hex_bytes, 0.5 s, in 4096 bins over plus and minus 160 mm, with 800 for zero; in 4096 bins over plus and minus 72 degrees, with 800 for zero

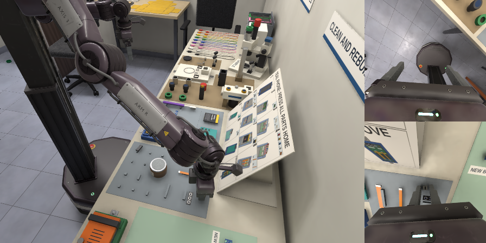R 76 634 353, 0 100 1, -2 1 -100, 21. L -264 489 1050, 0 100 0, 31 0 -95, 110. Base. Camera 652, 1 68 74, 100 -2 0

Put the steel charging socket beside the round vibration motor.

7F97FB8328027FB7FEDD1800800800800800800000800800800
